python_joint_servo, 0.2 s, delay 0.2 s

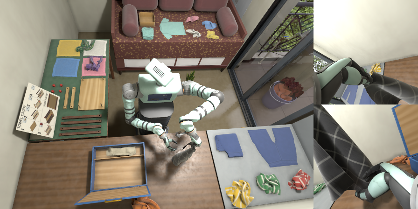R joints 26 7 -42 113 10 -60 118, 457 108 214, 25 91 -34, 96 -26 0, 33, tips 13 16 105, 18 62 105, 4 62 105. L joints 137 54 -99 93 130 -125 146, 523 166 503, 12 12 -98, -70 -69 -17, 0, tips 8 -38 104, 17 -34 102, 8 -45 109. Torso joints 260. Base. Camera 760 -206 1580, -44 13 -89, 10 99 9
right.servo_j([0.459, 0.118, -0.728, 1.979, 0.169, -1.053, 2.063])
right.gripper.move(0.033)
right.move_thumb(0.013, 0.016, 0.105)
right.move_index(0.018, 0.062, 0.105)
right.move_middle(0.004, 0.062, 0.105)
left.servo_j([2.386, 0.936, -1.736, 1.627, 2.272, -2.178, 2.542])
left.gripper.move(0.000)
left.move_thumb(0.008, -0.038, 0.104)
left.move_index(0.017, -0.034, 0.102)
left.move_middle(0.008, -0.045, 0.109)
torso.move(0.260)
base.move(0.000, 0.000, 0.000)

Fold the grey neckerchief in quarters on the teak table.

right.servo_j([0.593, 0.101, -0.812, 1.857, 0.107, -1.057, 2.229])
right.move_middle(0.004, 0.062, 0.106)
left.servo_j([2.387, 0.936, -1.736, 1.628, 2.273, -2.178, 2.543])
left.move_thumb(0.015, -0.056, 0.098)
left.move_index(0.016, -0.028, 0.099)
left.move_middle(0.005, -0.032, 0.102)
